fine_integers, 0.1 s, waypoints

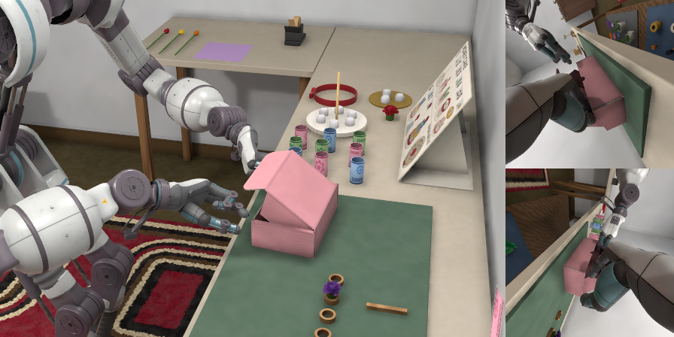R 532 -117 107, 91 -2 -40, 2 100 -1, 26, tips 21 26 153, 22 90 155, 9 55 93. L 606 124 97, 98 -8 -16, 8 100 0, 0, tips 23 -51 152, 25 -68 154, 9 -56 79. Base. Camera 871 -1222 900, -23 84 -50, 97 25 -2
53204,-11663,10685,142,19864,-169,2556,2132,2633,15302,2210,8968,15469,887,5489,9285,60616,12388,9696,622,17333,-593,0,2262,-5108,15218,2489,-6773,15418,886,-5611,7874,0,0,0

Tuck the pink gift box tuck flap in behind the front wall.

54146,-12190,13210,-1307,21832,271,2551,2184,2668,15302,2194,8986,15466,886,5488,9295,60641,12399,9497,636,17419,-569,0,2402,-8006,13908,3069,-3687,13822,887,-5612,7860,61,13,-6
